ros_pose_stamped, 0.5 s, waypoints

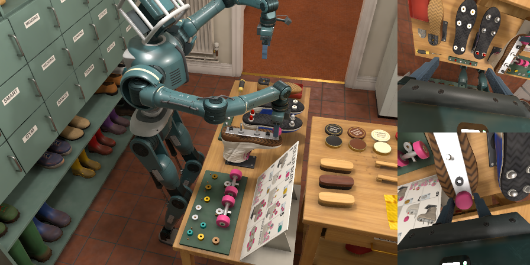R 570 -71 217, 0 0 -100, 5 100 0, 45. L 472 223 435, 0 0 -100, 0 -100 0, 110. Base. Camera 624 -1265 1257, -24 71 -66, 96 27 -7
right_pose: {position: {x: 0.5696, y: -0.0708, z: 0.2172}, orientation: {x: -0.027, y: -1.000, z: 0.001, w: 0.002}}
right_gripper: {position: 0.0453}
left_pose: {position: {x: 0.4725, y: 0.2226, z: 0.4346}, orientation: {x: -1.000, y: 0.000, z: 0.000, w: 0.000}}
left_gripper: {position: 0.1100}
base: {forward: 0.0000, left: 0.0000, turn_left: 0.000}

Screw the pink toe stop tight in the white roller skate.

right_pose: {position: {x: 0.5695, y: -0.0706, z: 0.2161}, orientation: {x: 0.101, y: -0.995, z: 0.001, w: 0.001}}
right_gripper: {position: 0.0333}
